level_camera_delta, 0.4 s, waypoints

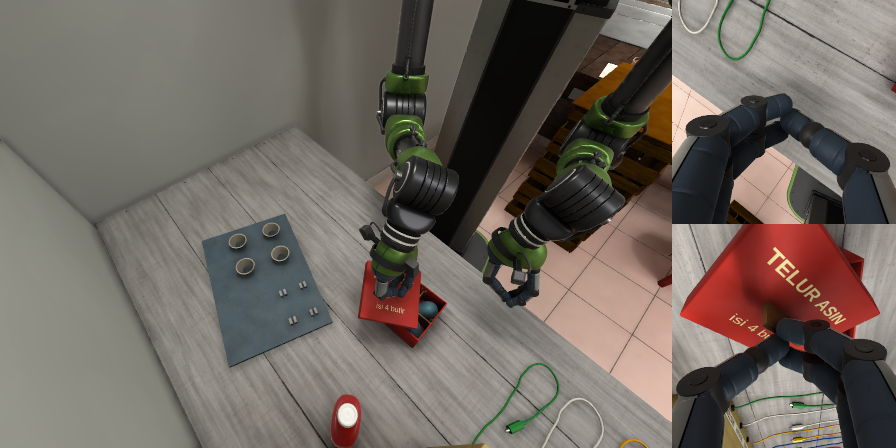R 117 560 258, 17 98 -7, 74 -7 67, 0, tips 0 -5 143, 12 4 145, -12 2 144. L 340 568 247, 19 91 -36, -86 33 39, 0, tips 0 6 145, 12 -3 146, -12 -3 146. Base. Camera 702, 0 80 60, 100 0 0

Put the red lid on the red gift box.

R529500498500520500500t500504498i500497498m500498499 L500500500500500500501t500498499i500502499m500501499 B500500500
